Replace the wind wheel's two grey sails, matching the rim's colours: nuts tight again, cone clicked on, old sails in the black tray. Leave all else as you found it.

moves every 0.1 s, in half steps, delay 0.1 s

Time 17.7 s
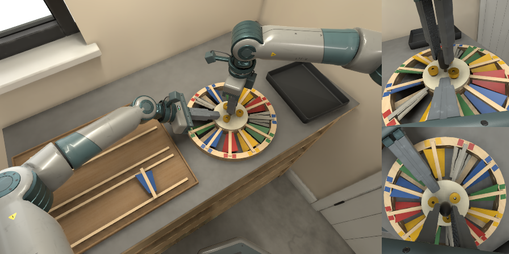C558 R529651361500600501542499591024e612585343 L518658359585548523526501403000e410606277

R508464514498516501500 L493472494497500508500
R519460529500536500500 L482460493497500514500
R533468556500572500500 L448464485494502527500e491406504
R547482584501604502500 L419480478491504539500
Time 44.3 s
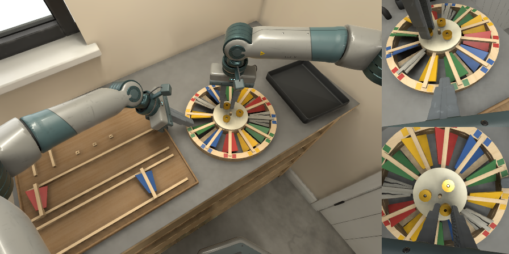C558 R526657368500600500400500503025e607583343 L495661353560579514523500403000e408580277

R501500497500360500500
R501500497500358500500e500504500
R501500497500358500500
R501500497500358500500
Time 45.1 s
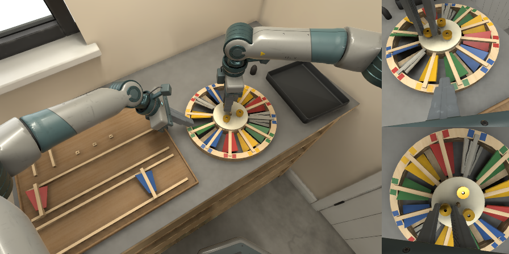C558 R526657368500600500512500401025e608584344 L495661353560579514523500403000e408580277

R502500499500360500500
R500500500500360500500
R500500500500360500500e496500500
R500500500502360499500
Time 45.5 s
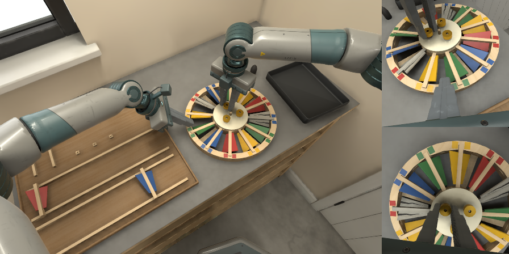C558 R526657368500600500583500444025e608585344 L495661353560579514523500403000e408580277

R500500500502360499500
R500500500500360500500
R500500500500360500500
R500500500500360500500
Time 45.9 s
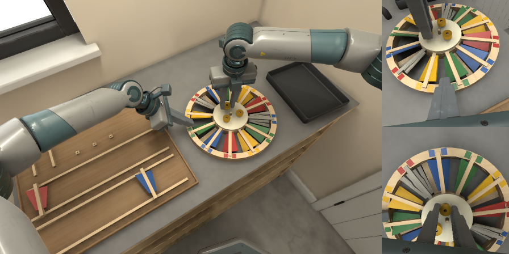C558 R526657368500600500597500525025e608585344 L495661353560579514523500403000e408580277

R500500500500366500500
R500500500500406500500
hold
hold
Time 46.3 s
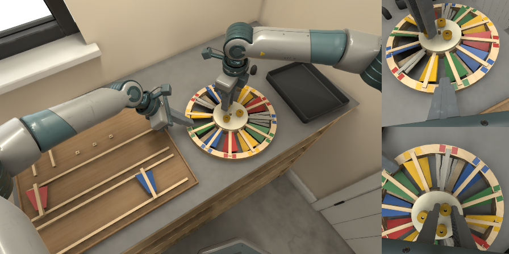C558 R526657368500600500548500588025e607586344 L495661353560579514523500403000e408580277

hold
hold
R500500500500500500510
R500500500500500500508
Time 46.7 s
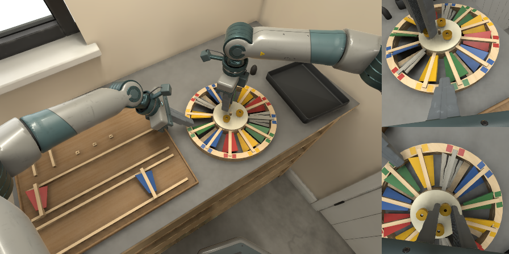C558 R526657368500600500546500589025e607586344 L495661353560579514523500403000e408580277

hold
hold
R501496497
R501492497
R501490497501506502500
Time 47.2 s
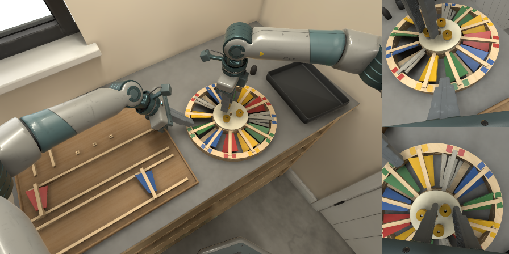C558 R526657368500600500546500589033e607586344 L495661353560579514523500403000e408580277

R502490499501546502500
R502494499500592500500e496492500 Le504506505
R500498500500626500500
R499500498500638500500
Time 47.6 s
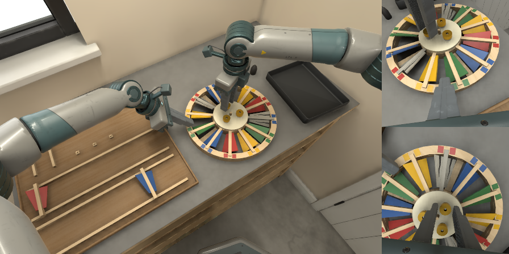C558 R526656368499600500566500575033e608585344 L495661353560579514523500403000e408580277

R499500498500640500500
R501498497500640500500
R502498499500640500500
R502498499500640500500
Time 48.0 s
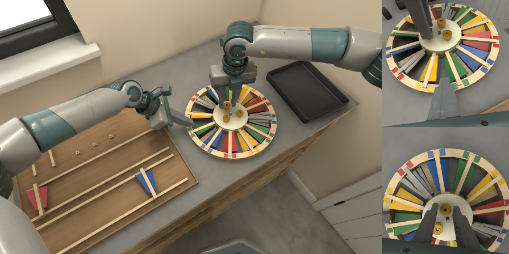C558 R526656368500600500600500490033e608584344 L495661353560579514523500403000e408580277

R500500500500640500500e496496500
R499500498500640500500
R499498498501640502500
R502498499501640502500
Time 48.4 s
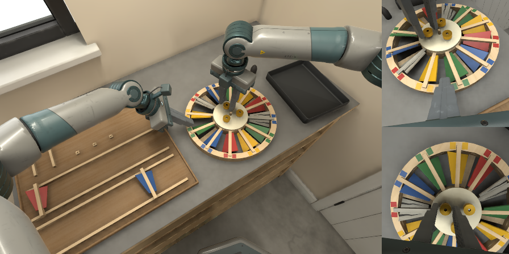C558 R526656368500600500566500425033e607583344 L495661353560579514523500403000e408580277

R502498499501640502500
R502498499500640500500e494498501
R499498498500640500500
R500498500500640500500
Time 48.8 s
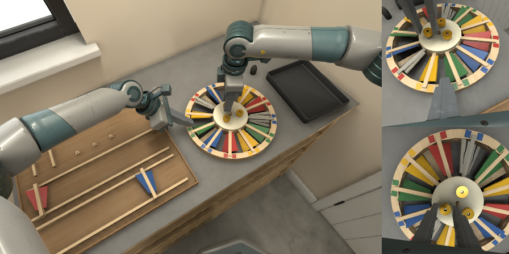C558 R526656368500600500487500401033e607583343 L495661353560579514523500403000e408580277

R500500500501640502500e496492500
R502500499501640502500
R502498499500642500500
R501498497500642500500
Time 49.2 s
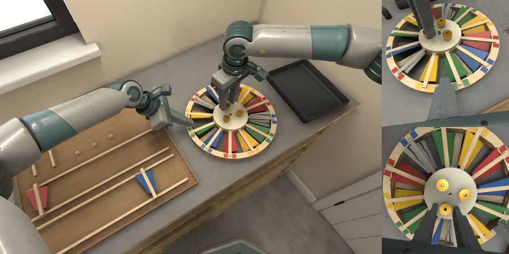C558 R526656368500600500417500445033e607581343 L495661353560579514523500403000e408580277

R499498498500640500500
R501500497500632500500
R502504499500592500500
R502508499500548500500
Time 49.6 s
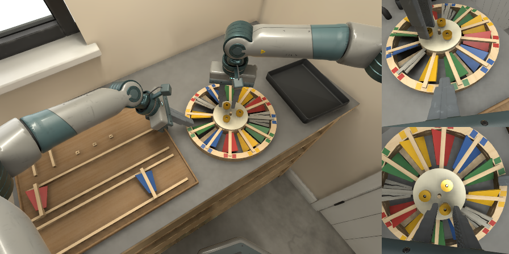C558 R526656368500600500403500526033e607581343 L495661353560579514523500403000e408580277

hold
R502504499500502500468
hold
hold
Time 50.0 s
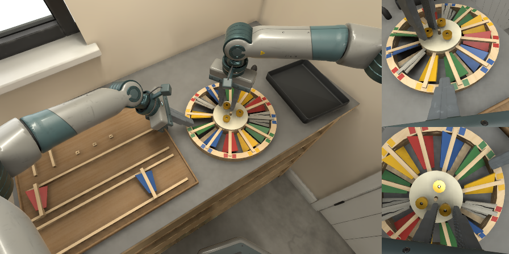C558 R526657368500600500411500546031e607581343 L495661353560579514523500403000e408580277

hold
R500500500500492500500
R500500500500452500500
R500498500500408500500
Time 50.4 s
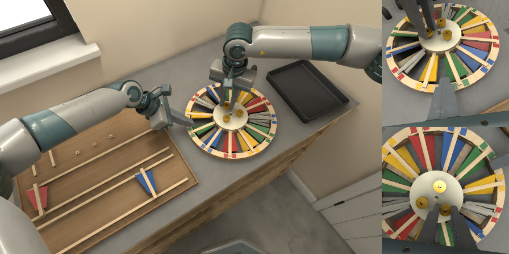C558 R526657368500600500410500543025e607581343 L495661353560579514523500403000e408581277

R500500500500374500500
R500500500500364500500
R500500500500360500500e494502501
R500498500500360500500
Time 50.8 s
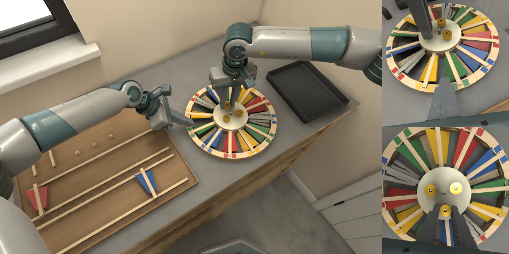C558 R526657368500600500404500471025e607583343 L495661353560579514523500403000e408581277

R500498500500360500500
R500498500500360500500
R500498500500360500500
R500500500500360500500
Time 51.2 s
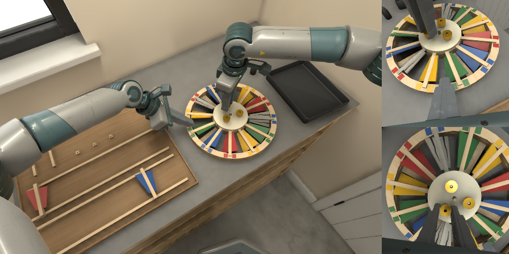C558 R526657368500600500459500409025e607583343 L495661353560579514523500403000e408581277

R500500500500360500500e500504500
R499500498500360500500
R499498498500360500500
R499498498500358500500
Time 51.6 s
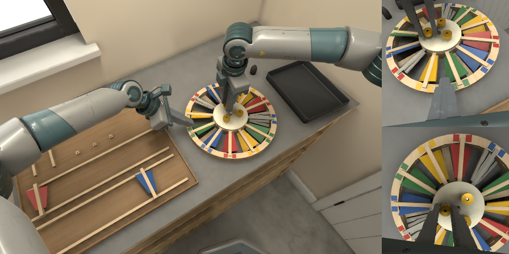C558 R526657368500600500542500409025e607583344 L495661353560579514523500403000e408580277

R499500498500358500500
R499500498500360500500
R499500498500360500500
R499500498500360500500
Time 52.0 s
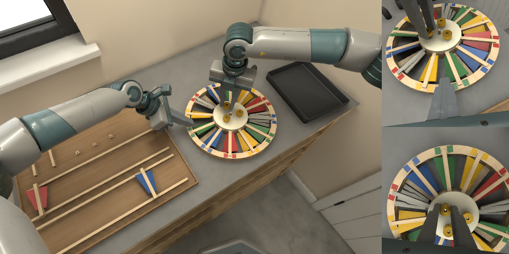C558 R526657368500600500599500483025e608585344 L495661353560579514523500403000e408580277

R499498498500360500500e494498501
R501498497500360500500
R501498497500360500500
R501498497500366500500
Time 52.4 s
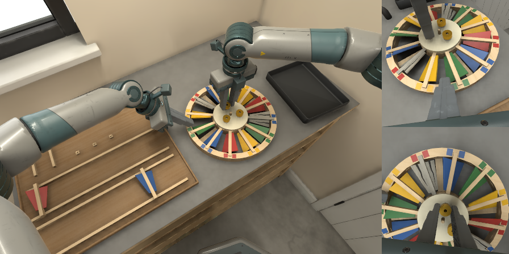C558 R526657368500600500578500563025e608585344 L495661353560579514523500403000e408580277

R501498497500406500500
R499500498500452500500
hold
hold
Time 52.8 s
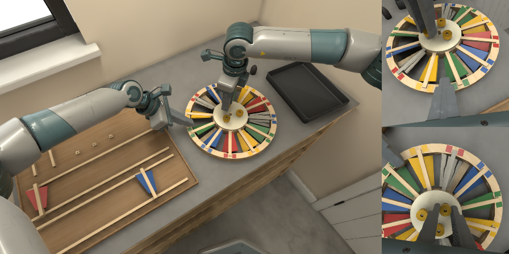C558 R526657368500600500546500589025e608585344 L495661353560579514523500403000e408580277

hold
R502500499500500500510
R502500499500500500508
R502498499
hold
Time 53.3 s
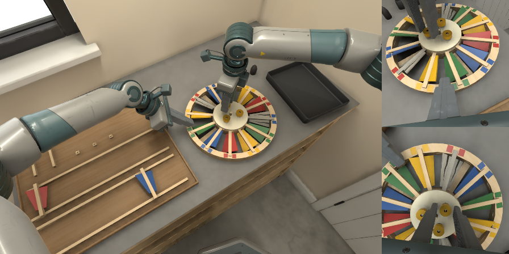C558 R526657368500600500545500589033e608585344 L495661353560579514523500403000e408580277

hold
R500494500
R500492500500508500500
R499492498500544500500
R501496497500586500500
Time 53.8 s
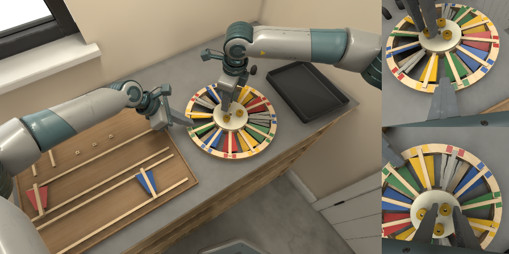C558 R526656368500600500548500588033e608585344 L495661353560579514523500403000e408580277

R501498497500614500500
R502498499500626500500
R502498499500628500500e494492501
R502498499500628500500
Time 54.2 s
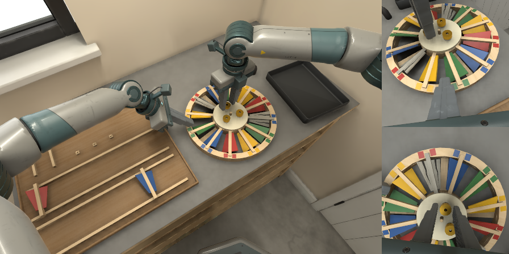C558 R526656368500600500588500547033e608585344 L495661353560579514523500403000e408580277

R500498500500628500500
R500500500500628500500
R500498500500628500500
R502498499501628502500
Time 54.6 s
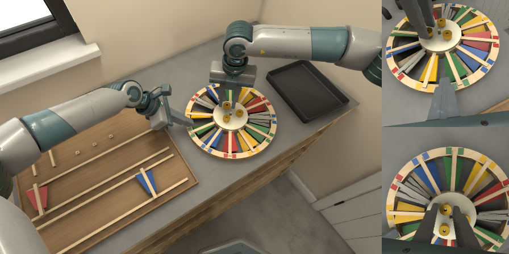C558 R526656368500600500596500471033e607583344 L495661353560579514523500403000e408580277

R501498497501628502500
R502500499500628500500
R499500498500628500500
R499500498500630500500e496494500
